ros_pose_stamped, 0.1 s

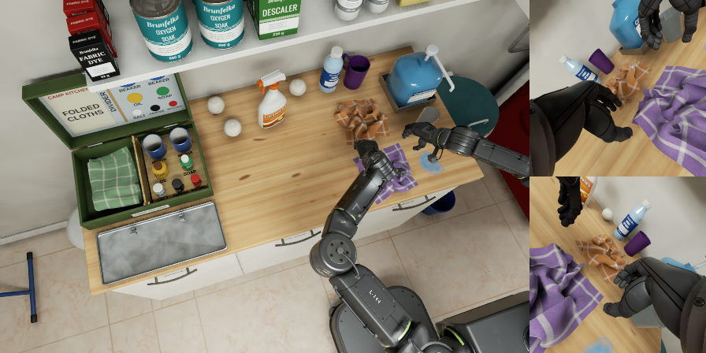R 649 -103 991, 7 2 -100, 96 25 8, 37, tips 13 15 105, 17 64 105, 3 65 105, -10 65 102, -23 66 92. L 641 63 991, 7 -3 -100, -94 34 -8, 40, tips 13 -13 104, 18 -65 105, 3 -66 105, -11 -65 102, -24 -67 91. Base. Camera 270 540 2077, 35 -12 -93, -30 -95 1
right_pose: {position: {x: 0.6490, y: -0.1032, z: 0.9914}, orientation: {x: 0.610, y: 0.791, z: 0.032, w: 0.023}}
right_gripper: {position: 0.0373}
right_thumb: {thumb_x: 0.0125, thumb_y: 0.0145, thumb_z: 0.1048}
right_index: {index_x: 0.0173, index_y: 0.0645, index_z: 0.1055}
right_middle: {middle_x: 0.0033, middle_y: 0.0645, middle_z: 0.1051}
right_ring: {ring_x: -0.0102, ring_y: 0.0645, ring_z: 0.1025}
right_little: {little_x: -0.0232, little_y: 0.0665, little_z: 0.0917}
left_pose: {position: {x: 0.6408, y: 0.0628, z: 0.9910}, orientation: {x: -0.572, y: 0.820, z: -0.032, w: 0.023}}
left_gripper: {position: 0.0396}
left_thumb: {thumb_x: 0.0127, thumb_y: -0.0133, thumb_z: 0.1043}
left_index: {index_x: 0.0176, index_y: -0.0653, index_z: 0.1052}
left_middle: {middle_x: 0.0031, middle_y: -0.0657, middle_z: 0.1054}
left_ring: {ring_x: -0.0106, ring_y: -0.0654, ring_z: 0.1024}
left_little: {little_x: -0.0235, little_y: -0.0671, little_z: 0.0914}
base: {forward: 0.0000, left: 0.0000, turn_left: 0.000}

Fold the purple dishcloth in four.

right_pose: {position: {x: 0.6648, y: -0.0982, z: 0.9593}, orientation: {x: 0.614, y: 0.789, z: 0.009, w: 0.010}}
right_gripper: {position: 0.0380}
right_thumb: {thumb_x: 0.0125, thumb_y: 0.0139, thumb_z: 0.1050}
right_index: {index_x: 0.0172, index_y: 0.0646, index_z: 0.1055}
right_middle: {middle_x: 0.0031, middle_y: 0.0648, middle_z: 0.1053}
right_ring: {ring_x: -0.0102, ring_y: 0.0646, ring_z: 0.1025}
right_little: {little_x: -0.0231, little_y: 0.0666, little_z: 0.0916}
left_pose: {position: {x: 0.6553, y: 0.0544, z: 0.9590}, orientation: {x: -0.568, y: 0.823, z: -0.010, w: 0.005}}
left_gripper: {position: 0.0394}
left_thumb: {thumb_x: 0.0130, thumb_y: -0.0138, thumb_z: 0.1043}
left_index: {index_x: 0.0176, index_y: -0.0646, index_z: 0.1052}
left_ring: {ring_x: -0.0105, ring_y: -0.0656, ring_z: 0.1024}
left_little: {little_x: -0.0234, little_y: -0.0664, little_z: 0.0914}
base: {forward: 0.0000, left: -0.0001, turn_left: 0.000}
